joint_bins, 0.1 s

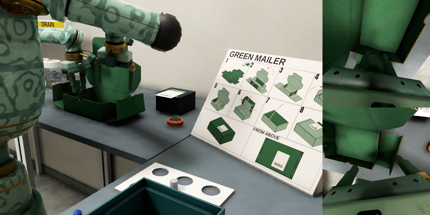R joints 68 43 -78 119 97 -99 83, 399 -129 139, 11 18 -98, 36 -92 -13, 110. L joints 66 30 -83 101 95 -104 11, 432 110 78, 6 0 -100, -100 4 -6, 35. Torso joints 407. Base. Camera -390 -905 392, 77 56 -30, 59 -81 -1

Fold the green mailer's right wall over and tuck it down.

129 130 128 122 131 129 142 255 128 128 128 128 128 128 128 86 128 128 128 128
